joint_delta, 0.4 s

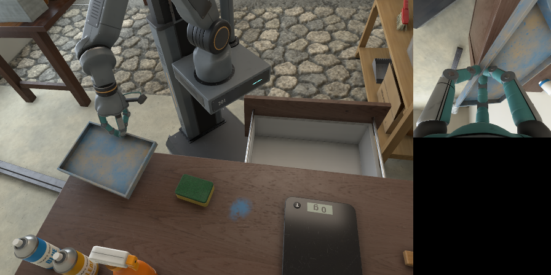R joints 76 19 119 -2 37 -34, 188 -432 310, 12 -17 -98, 53 -82 21, 1, tips 0 -11 146, 5 5 146, -5 5 146. Torso joints 423. Camera 824 -430 947, -56 25 -79, 54 83 -12

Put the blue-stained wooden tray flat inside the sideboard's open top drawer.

R508460490479558484531t500526484i471481471m530481471
